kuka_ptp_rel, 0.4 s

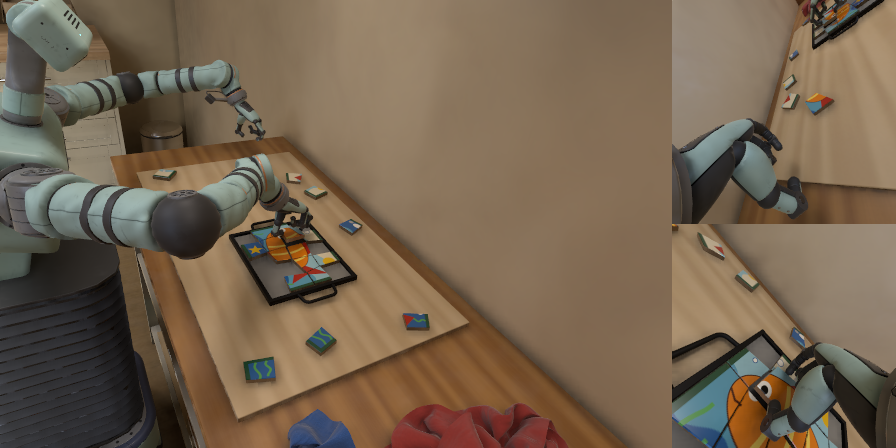R joints 103 83 -87 118 82 -68 86, 574 -241 44, 0 1 -100, 100 4 0, 25, tips 13 13 91, 14 64 91, 5 38 53. L joints 82 65 -46 80 120 -80 1, 653 237 76, -1 -1 -100, -62 78 0, 27, tips 13 -12 91, 13 -66 92, 6 -37 62. Torso joints 123. Base. Camera 193 -1001 627, 46 70 -54, 86 -49 10

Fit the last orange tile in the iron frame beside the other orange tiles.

R: PTP_REL {A1 -1.28, A2 -0.14, A3 0.02, A4 -0.57, A5 -1.00, A6 1.75, A7 -0.13}
R: GRIP(10.1)
L: GRIP(26.9)
